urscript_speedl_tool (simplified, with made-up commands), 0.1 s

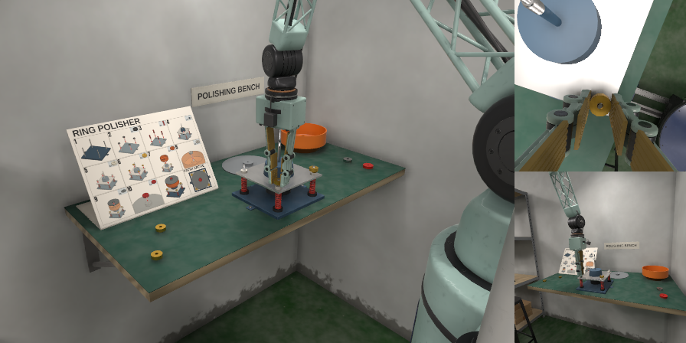R 68 500 1133, 0 100 0, 81 0 -59, 28. Base. Camera 625, 0 39 92, 100 -1 0

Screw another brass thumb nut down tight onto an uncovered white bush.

speedl(in_tool([0.000, 0.000, 0.000, 0.00, -0.02, 1.59]), a=5)
rq_move(232)
set_base([0.000, 0.000, 0.00])
